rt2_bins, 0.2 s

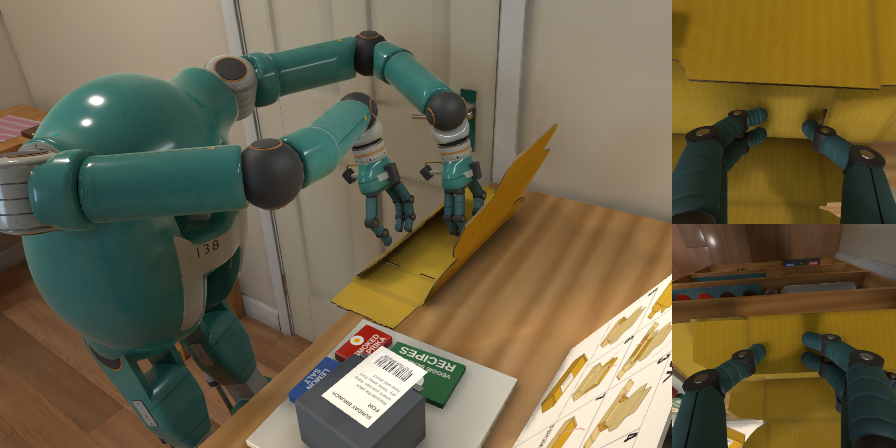R 392 197 930, 29 -7 -95, 23 97 0, 36, tips 0 -28 145, 12 26 146, -12 25 146. L 512 298 902, 23 -6 -97, 24 97 0, 36, tips 0 27 145, 12 -25 146, -12 -26 147. Base. Camera 736 -666 1503, -41 76 -51, 90 43 -9

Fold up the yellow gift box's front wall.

0 127 128 128 128 128 128 179 128 128 128 128 128 128 128 129 128 128 128 128 128 128 128 161 128 128 128 128 127 129 128 128 128 128 128 128
